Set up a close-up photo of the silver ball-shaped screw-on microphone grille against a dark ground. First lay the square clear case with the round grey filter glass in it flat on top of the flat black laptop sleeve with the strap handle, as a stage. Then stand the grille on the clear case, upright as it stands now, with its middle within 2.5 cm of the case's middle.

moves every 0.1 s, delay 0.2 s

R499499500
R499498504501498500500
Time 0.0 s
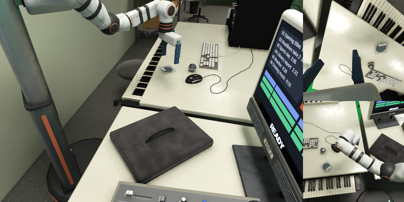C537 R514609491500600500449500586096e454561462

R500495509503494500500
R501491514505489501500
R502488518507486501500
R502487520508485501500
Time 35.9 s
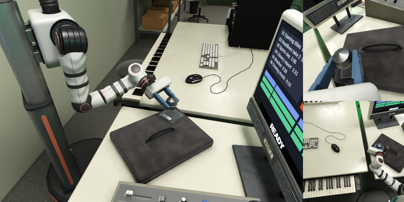C537 R517632414566541436431500428049e424631423

hold
R500508500
R501517500
R501518500
R500516500
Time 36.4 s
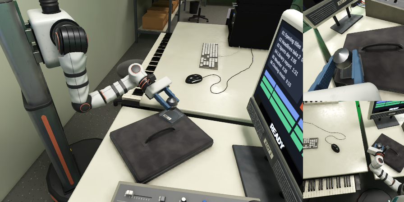C537 R517634414566541436430500428049e424631422

R499512500
R499507501
R500503501
hold
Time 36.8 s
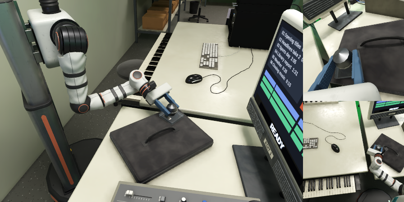C537 R517641413566541436430500428049e423631421

hold
R499501501500500500523
hold
hold
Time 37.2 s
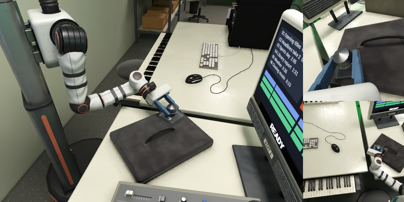C537 R517641414566540436431500428049e423631421

R500500501
hold
hold
R498499499
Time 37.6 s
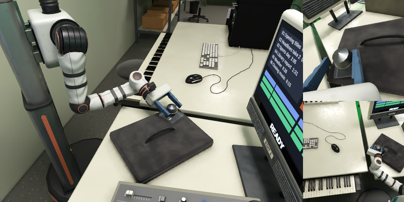C537 R517641414566540436430500428072e422631421

R495499496
R494494495
R497485498
R499475500
R500467501
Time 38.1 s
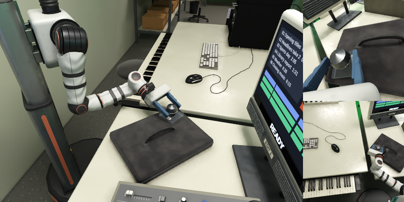C537 R515640412566541437431500428072e421631419

R500463501
R500464501
R500470501
R500477501
